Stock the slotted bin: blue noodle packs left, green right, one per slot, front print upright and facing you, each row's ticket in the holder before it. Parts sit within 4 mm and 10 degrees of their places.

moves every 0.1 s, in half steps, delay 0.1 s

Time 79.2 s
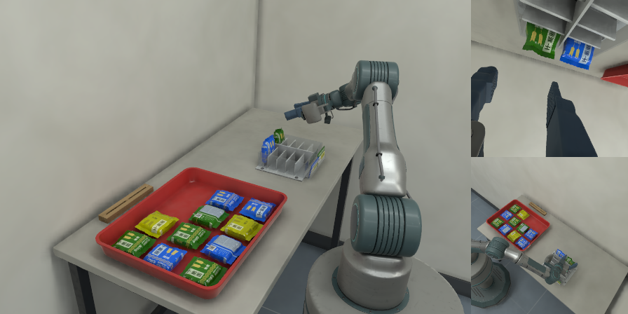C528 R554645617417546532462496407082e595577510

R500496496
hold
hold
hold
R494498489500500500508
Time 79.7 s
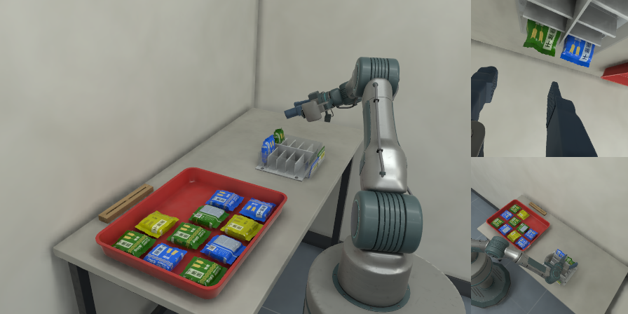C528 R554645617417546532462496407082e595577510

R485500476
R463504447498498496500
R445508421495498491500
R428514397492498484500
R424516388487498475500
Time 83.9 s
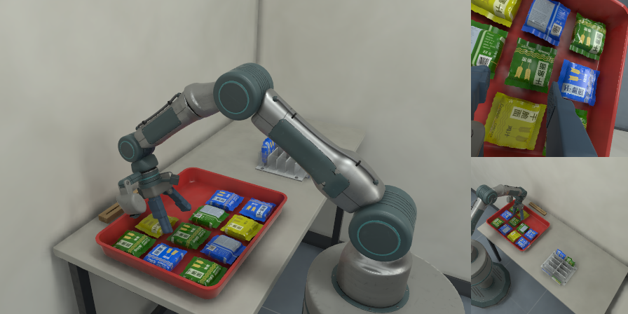C528 R459686479534590473453491412090e507574462

R511524490498500496500
R507506497499500498500
hold
R502498499
hold
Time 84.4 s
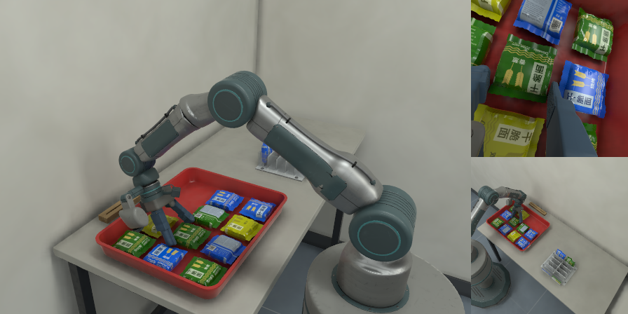C528 R461690478536589472453492412090e505576462

R503498501500500500460
R506498508500500500460
R510498515500500500460
hold
R504498505501500502497
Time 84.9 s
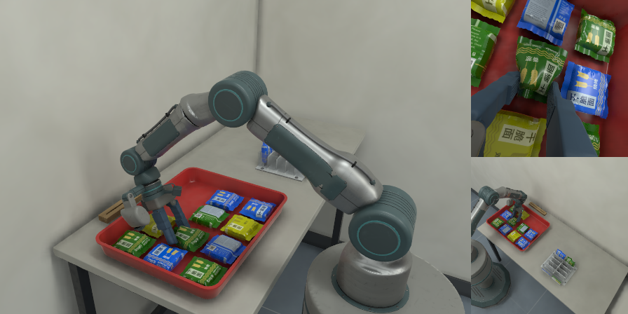C528 R462690480536589472453491412049e506576463

hold
hold
R503494501
R503490501
R502478499
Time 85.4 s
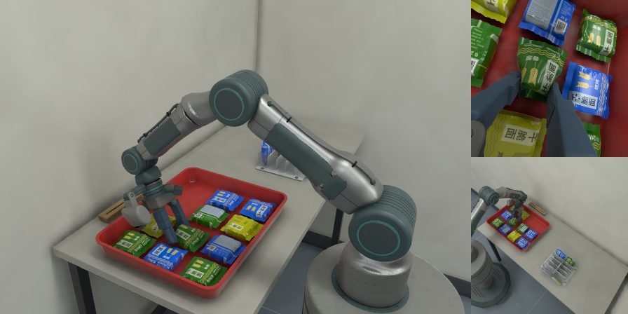C528 R462689480536589472453492412047e506575463

R505464502
R518436518
R537416540
R560422569
R578446589497498499500
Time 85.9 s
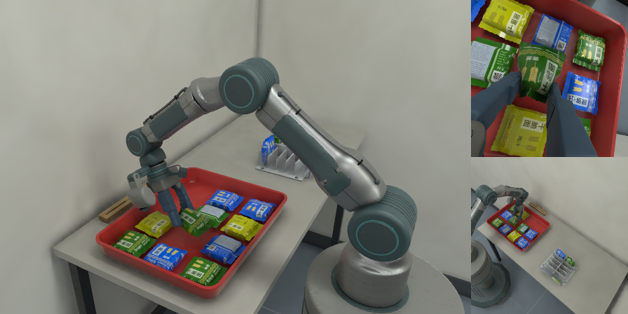C528 R468674488535589472453492412047e515566464

R587466602
R589474604498496501500
R590476604501496502500
R589476604502496505500
R588476603507498515500
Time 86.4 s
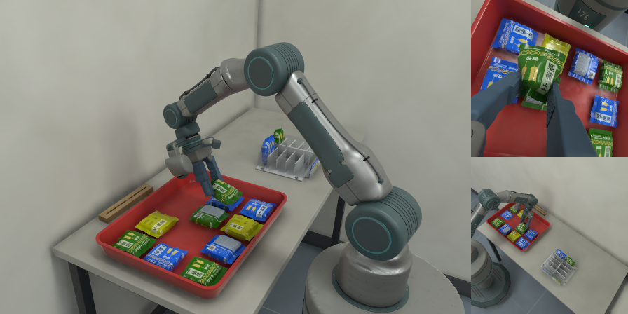C528 R491667515534590472455489411047e528561476

R587478604511500526500
R588476601519502538500
R586476602522502545500
R585476603525502548500
R581478604526502548500
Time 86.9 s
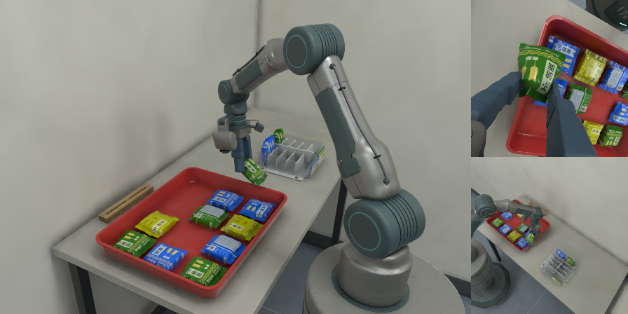C528 R513662542502599486458488410047e552550479

R582476603524502548500
R584476602525504550500
R585476604527504549500
R584474604528504549500
R583476604525504548500
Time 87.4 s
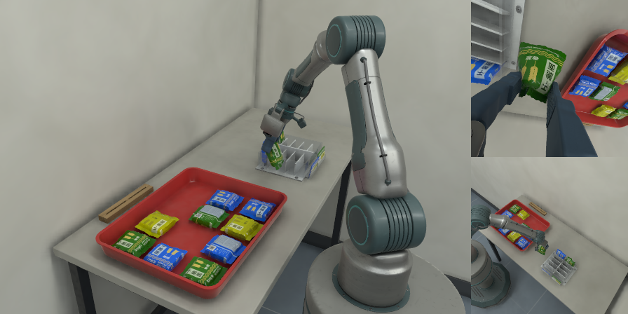C528 R535656569459591507461489409047e574548484

R584476604526504549500
R583476604527504549500
R585474605526504547500
R585474605524504542500
R581478604519504533500
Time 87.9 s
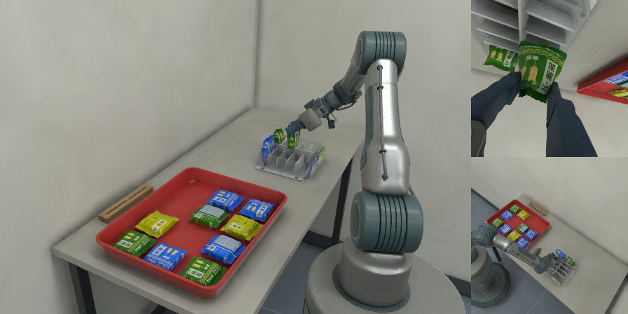C528 R558650597427563526462493408047e594562499

R561488594513504520500
R536498581507502512500
R509504552
R494506522
R488502502
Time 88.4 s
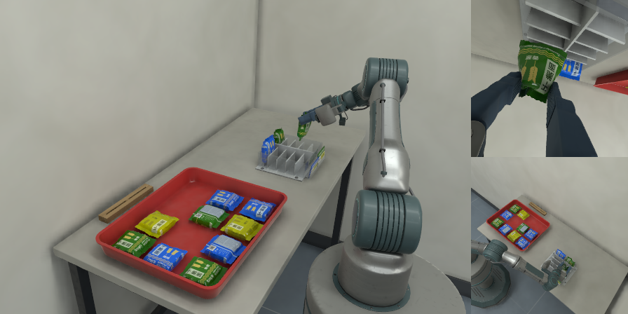C528 R567650615421554530462494408047e600578510

R494498497
hold
hold
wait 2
R497494495
hold
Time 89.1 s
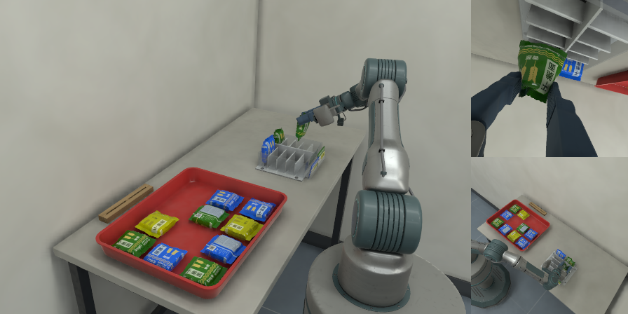C528 R566651615421553530461494408047e600577510

hold
hold
hold
hold
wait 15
R485500506503500501500
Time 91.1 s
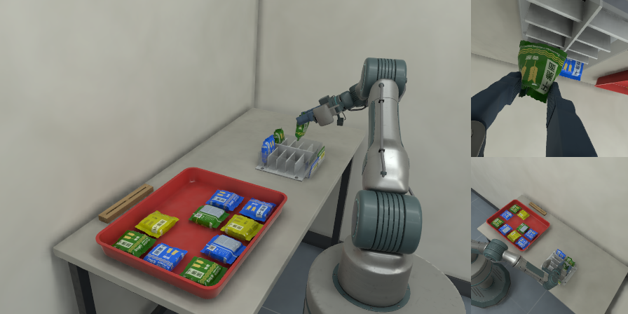C528 R566650615421554530461494408047e600577510

R467506518505498502500
R451514526505500502500
R448522529505502504500
R460538522
R477556512497500504500
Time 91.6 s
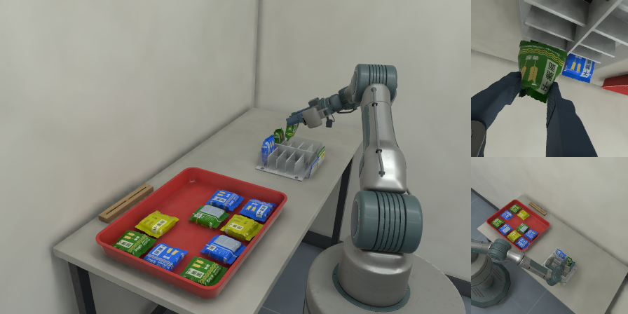C528 R555656621420551532461497408047e595584514

R492562502495500503500
R498560496494500501500
R500540496496500500500
R499522494
R500506496
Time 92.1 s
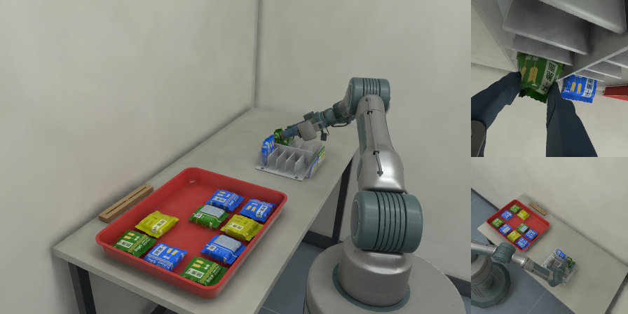C528 R553669621419551529462492408047e595593518

hold
R501498497
hold
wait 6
R498498489498500501512
R494500482
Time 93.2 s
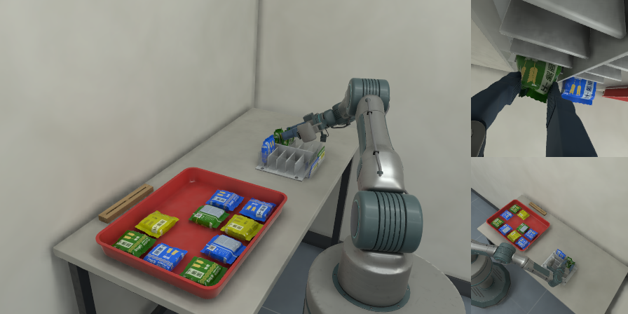C528 R553670621419551529462492408047e595593518

R495502484
R497504492
hold
hold
hold
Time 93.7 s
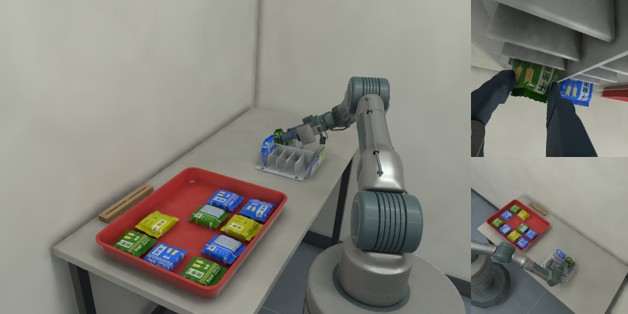C528 R553671620419551529462491408059e595592518

hold
hold
hold
hold
R503496498
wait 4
R496500490500500500512
R493502485
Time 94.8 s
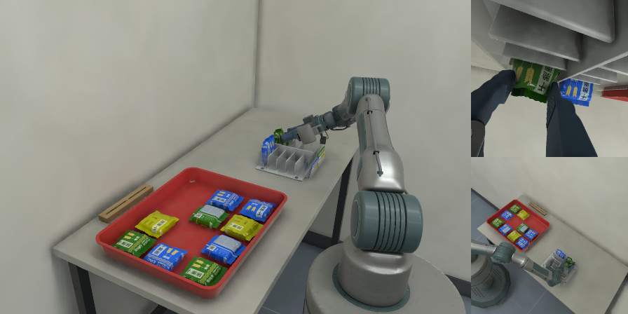C528 R553671620419551529462491408059e595592518

R494500487
hold
hold
hold
R500496496
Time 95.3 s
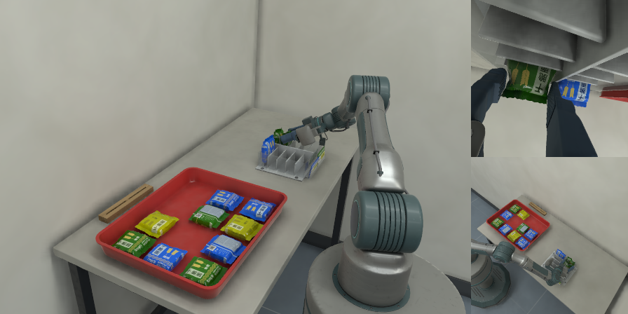C528 R552672618419551529462491408071e594591517

hold
hold
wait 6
R506496510501500502490
R510494520501500502490
R509492515500500500490
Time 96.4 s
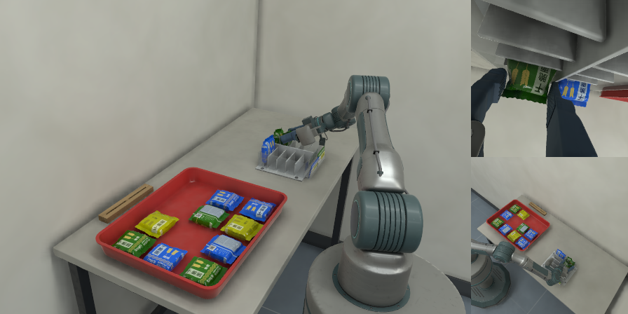C528 R553672619419551529462491408065e595594518

R503488505502500499490
R502484499502500499490
R502482499501500502493
R502488499
R502498499500500500500
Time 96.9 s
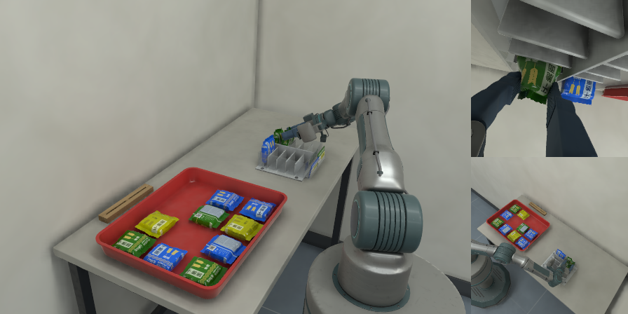C528 R553669621419550529462491408046e595593518

hold
hold
R501498497
hold
hold
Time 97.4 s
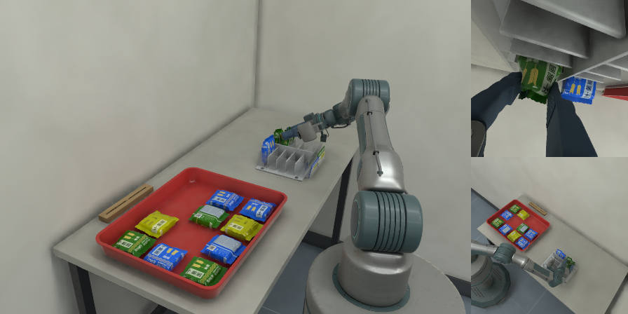C528 R554670622419551529462491408046e595594518

hold
hold
R498498492500500500513
R496500486
R494502487
R499504494
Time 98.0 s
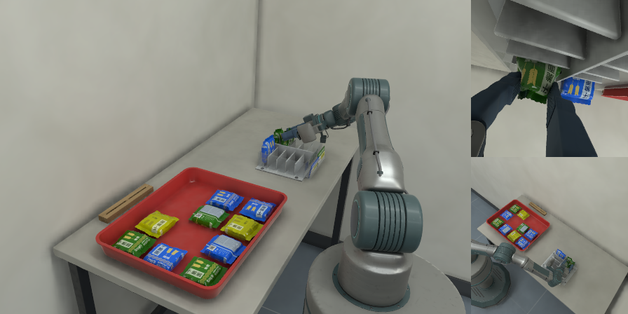C528 R553670620419551529462491408059e595593518

R501502497
hold
hold
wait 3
R499500491502500499512
R496502486
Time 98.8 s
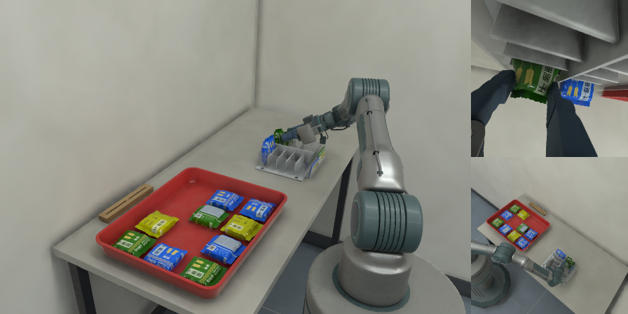C528 R553671620419551529462492408059e595593518

hold
R499496494
hold
hold
hold
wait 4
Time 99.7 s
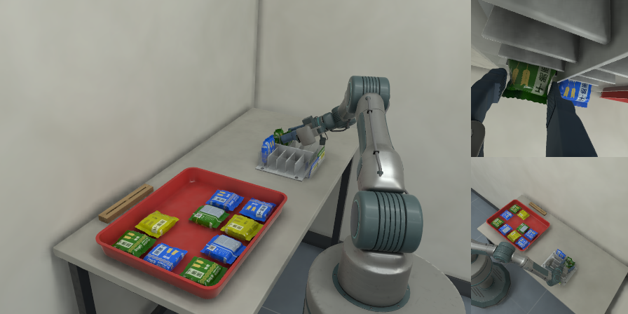C528 R552672619419551529462492408071e594592518

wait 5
R501496497500500500511
hold
hold
hold
hold
R504492491
R511484484
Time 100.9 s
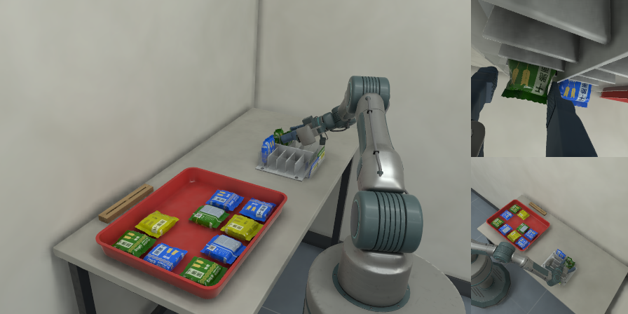C528 R552672618419551529462492408082e595591517

R525472480
R539462479
R529454466497500499500
R505452446
R470460420488500496500
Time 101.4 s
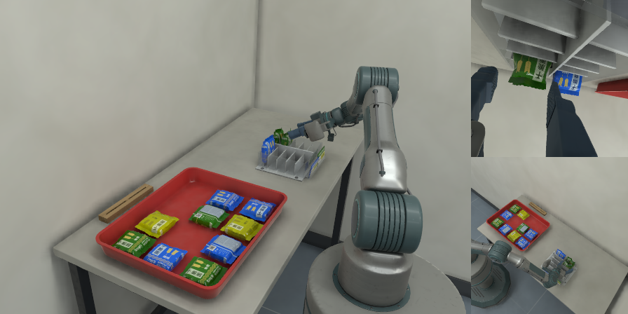C528 R558663611419552529461491408082e597580512

R439478399477502493500
R421492389465504490500
R417496385455508486500
R416496387446512483500
R414496388442516481500
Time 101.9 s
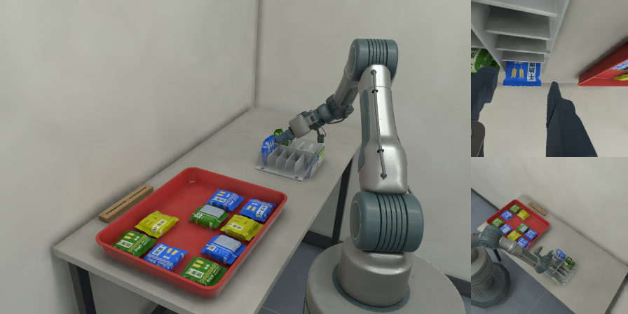C528 R539660584426566515453466418082e585560498

R413500390443520480500
R412500391444522478500
R412502390445524475500
R411502391446524473500
R412504392450526471500
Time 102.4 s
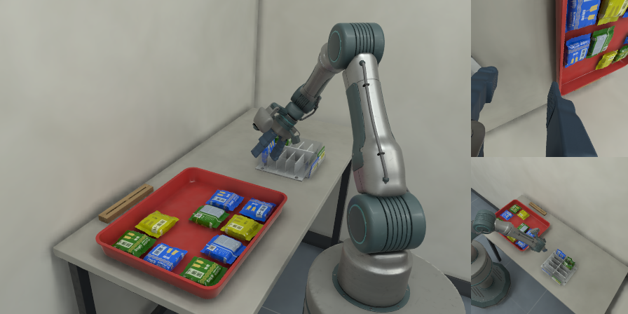C528 R516661556442581492430446454082e569551487

R413506394451528468500
R412508394454530465500
R413510394458530464500
R416512391462532466500
R416512392465536467500
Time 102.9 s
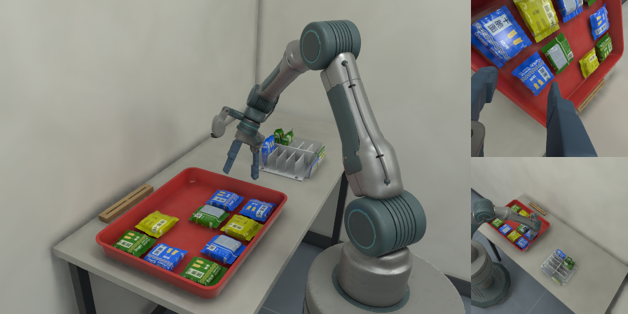C528 R494664529464589471408461495082e553550480

R418512392470542471500
R416510393478546476500
R418510392482546480500
R418510391484544484500
R420510391487538487500
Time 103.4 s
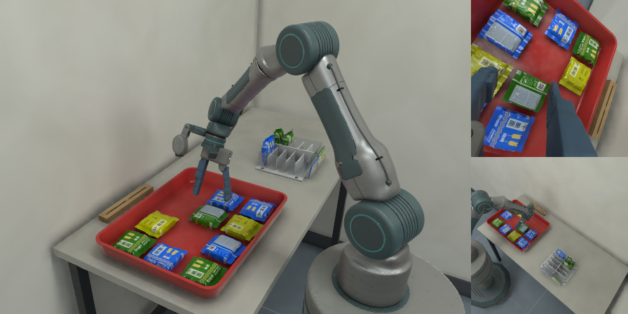C528 R472668502470589465409484537082e540550470

R422510389491530490500
R428516400493518494500
R438526414496510497500
R459528445
R481524474
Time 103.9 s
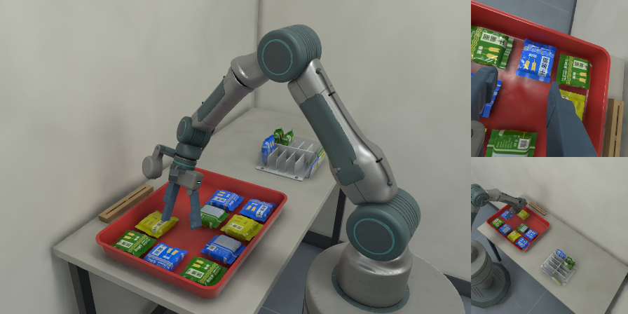C528 R455674478471589465415493552082e530551461

R497512495
hold
hold
hold
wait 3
R501498502
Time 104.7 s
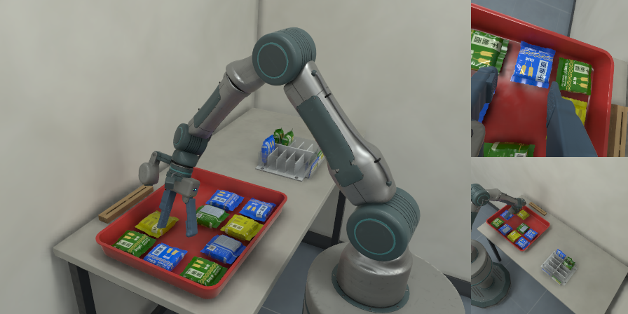C528 R454676478470589465415492552082e529552461

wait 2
R502498499
hold
R500504496500500500508
R492522490501498502500
R484542484501494502500
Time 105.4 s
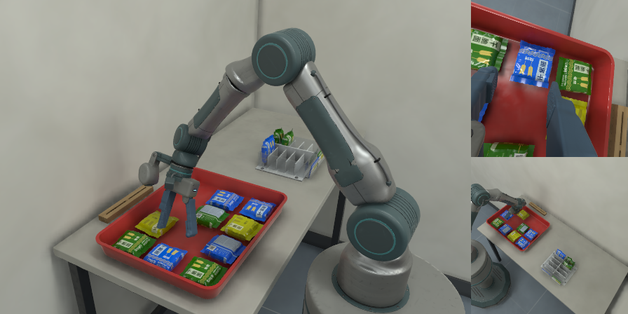C528 R453679477470589465414491551090e528553462

R480558479
R479558477
R486542482
R494520489
R500506496
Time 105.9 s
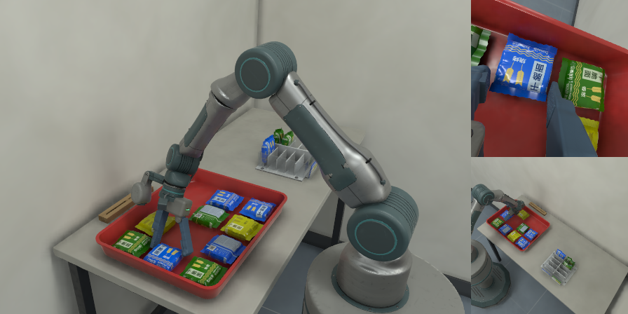C528 R449690473470589464414491550090e520560463

hold
hold
R511498494500500500460
R518496491500500500460
R516496492500500500460
R507496496500500500490
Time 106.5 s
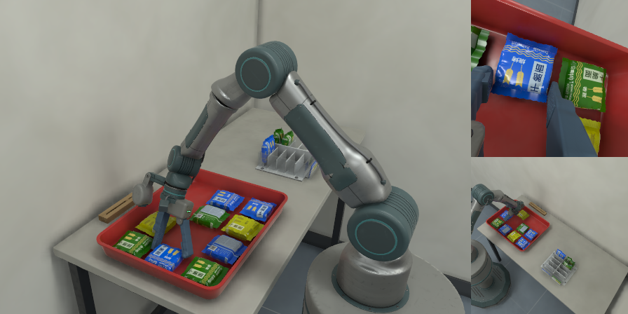C528 R451690472470589465414491550067e521559462

R502498499500500500490
hold
R502494499
R502490499
R502478499
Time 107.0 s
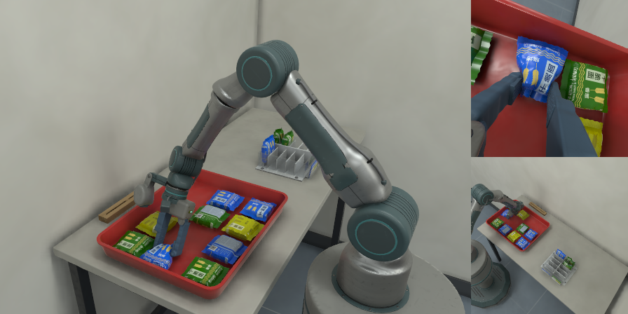C528 R451689472470589465414491550045e521558462

R504464503
R516434519501498502500
R534414539501494502500
R560418568503486505500
R577442589507476510500
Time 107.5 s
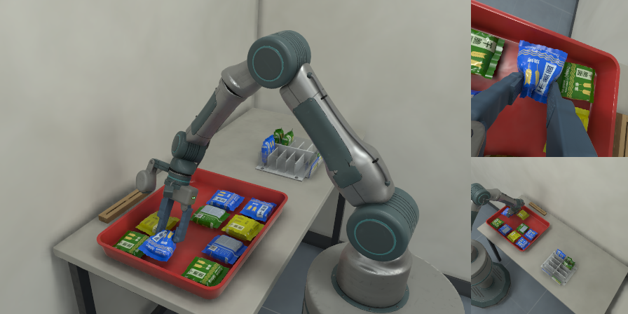C528 R455675477470589465412489547045e532550462

R589460601511464515500
R591466600515456518500
R593470601519452522500
R592470600523452525500
R593468600530454528500
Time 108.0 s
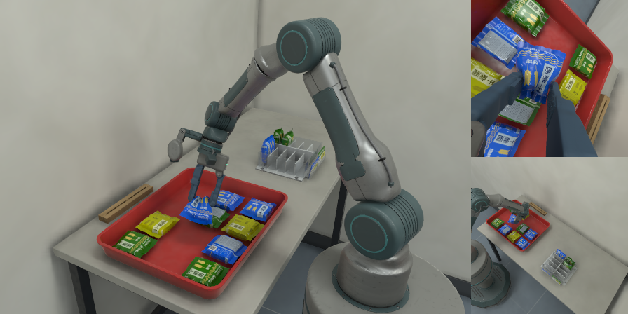C528 R478665503468588465405471513045e547546470

R594468598537460533500
R596468596544464536500
R595470597547466537500
R596472599551466534500
R596476599552468532500
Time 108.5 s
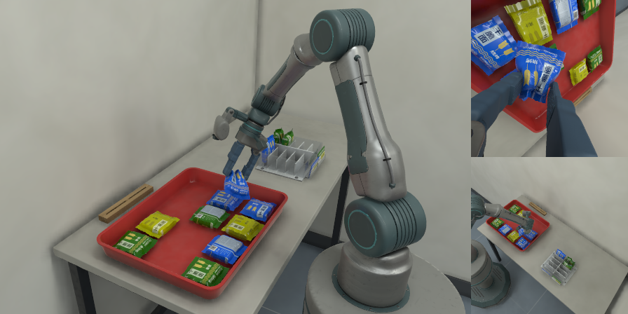C528 R503658529450585483422447467045e565542472

R595476598555470528500
R596478598558472527500
R596480598561474523500
R595482600562476521500
R593484603561480518500
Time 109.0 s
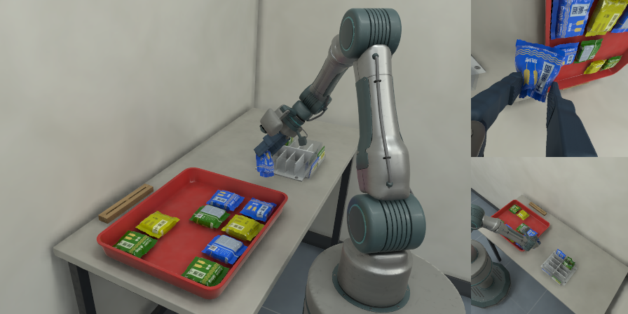C528 R528652555431572508448460425045e580544479

R593484604560484516500
R592482607551488511500
R586484606541494507500
R565490596526498506500
R540500584
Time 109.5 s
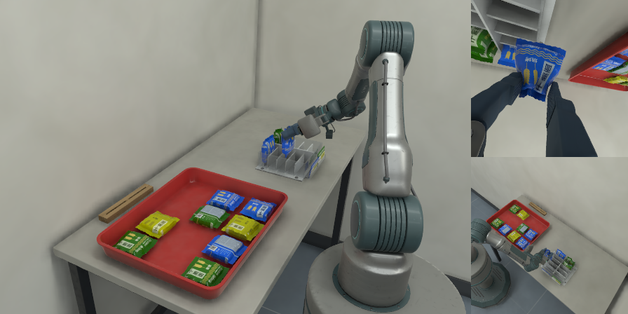C528 R551649582422556528461492408045e593554492

R513506552505500502500
R496506522
R492502502
hold
R498498496
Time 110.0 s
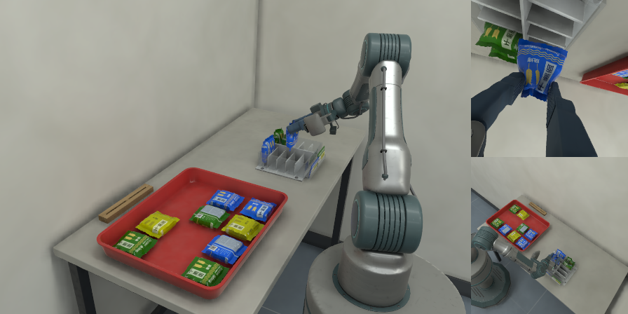C528 R554650592421554530462495408045e594559497

hold
hold
hold
hold
R500496496
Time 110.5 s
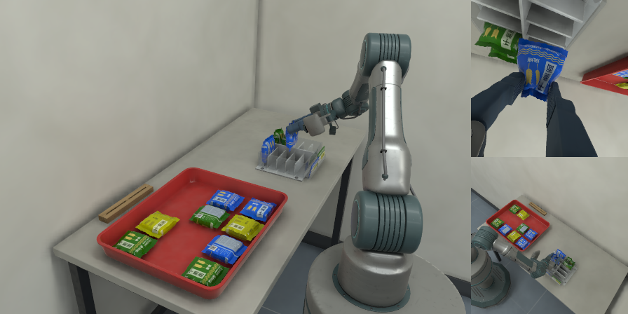C528 R554650592421554530461495408045e593559497

hold
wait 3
R500498496
hold
hold
hold
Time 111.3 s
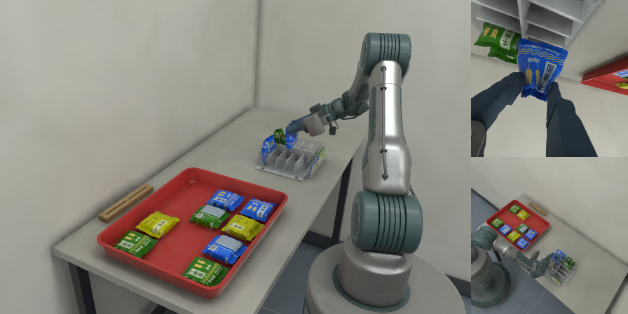C528 R553650592421554530461495408045e593559496

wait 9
R484500508502500504500
R467504520506500506500
R451512528507500510500
R448518530506502512500
R460536523501502511500
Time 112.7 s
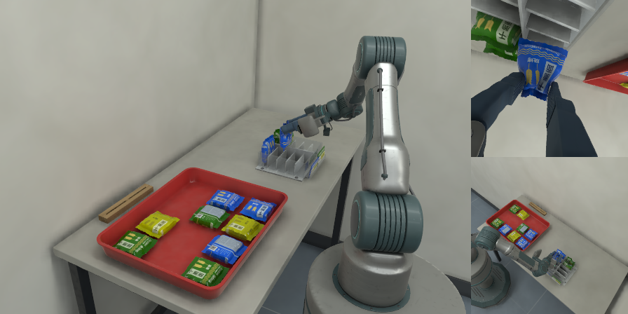C528 R546652596419549532462496408045e590564501

R477552512497502506500
R492560502495500503500
R498558497494500501500
R500542496
R500524496497500499500
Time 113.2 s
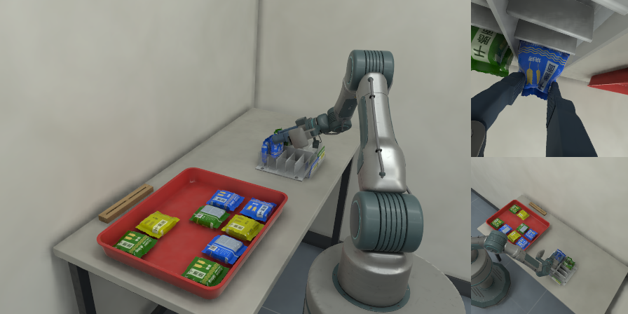C528 R541667599417547530462491408045e590574509

R498508494497500499500
R499500496
hold
hold
hold
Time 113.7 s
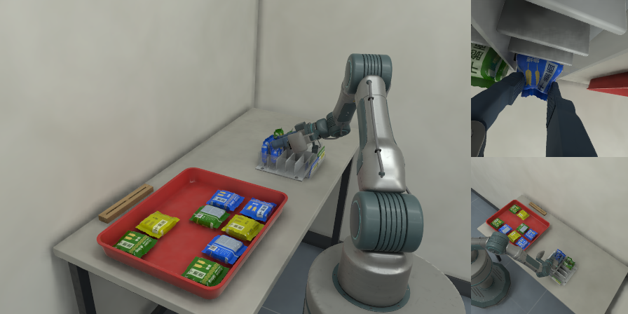C528 R541669599417547529461490408045e589574509

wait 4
R500498493501500502514
R498500489
R499502491
R499502496
R501502497
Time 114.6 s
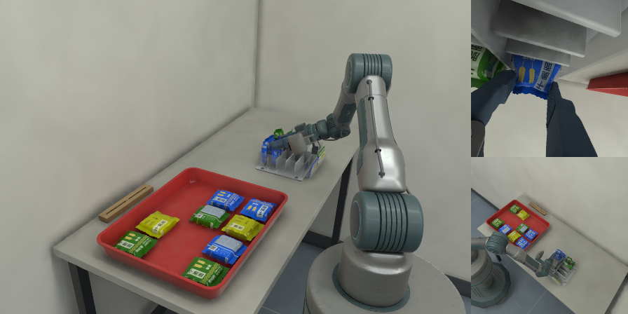C528 R541669598417547530462490408059e589574509

hold
hold
hold
R498500489502500499512
R495502486
R495500486
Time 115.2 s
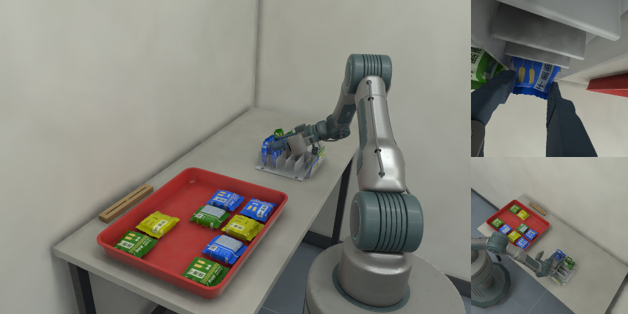C528 R541670597417547530461490408059e589574509

hold
hold
hold
hold
hold
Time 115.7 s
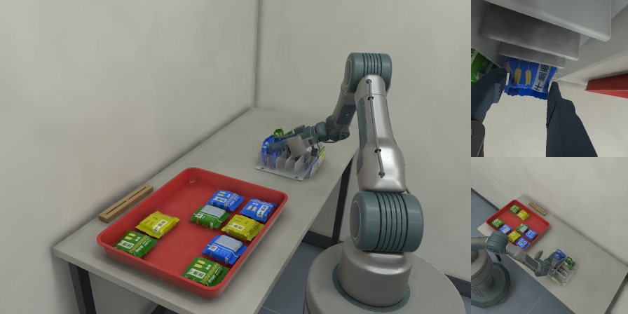C528 R540671596417547530461490408071e589574509

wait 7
R501496497500500500511
hold
hold
hold
hold
